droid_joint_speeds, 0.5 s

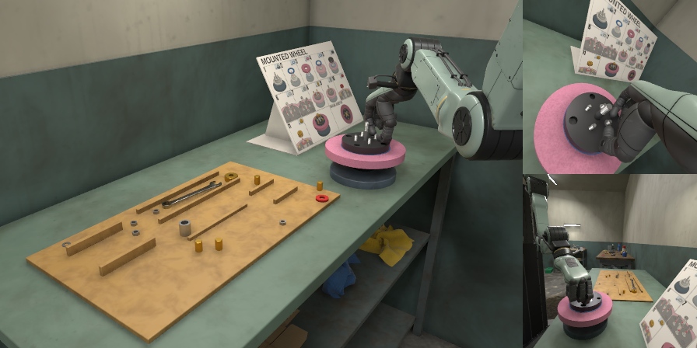R joints 33 19 85 6 -68 -9, 625 -309 98, 0 0 -100, 91 -41 0, 10, tips 22 35 129, 24 77 131, 8 52 89, -14 49 79. Torso joints 789. Base. Camera -116 556 493, 75 -52 -41, -57 -83 0

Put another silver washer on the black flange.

[-0.04, 0.01, 0.22, 0.02, -0.23, -0.02, 0.89, 0.000, -0.003, 0.000, -0.002, 0.004, 0.000, 0.000, 0.000, 0.000, 0.000, 0.000, 0.000, 0.000, 0.000, 0.000, 0.000]
